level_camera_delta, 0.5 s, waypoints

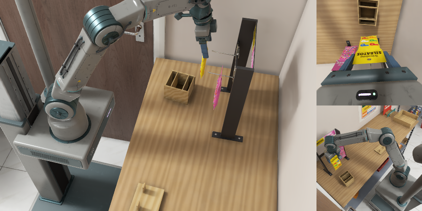R 185 952 1038, 22 97 -5, 20 0 98, 85. Base. Camera 1256, 0 78 62, 100 0 0

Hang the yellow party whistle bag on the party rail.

R520528497500501500496 B500500500
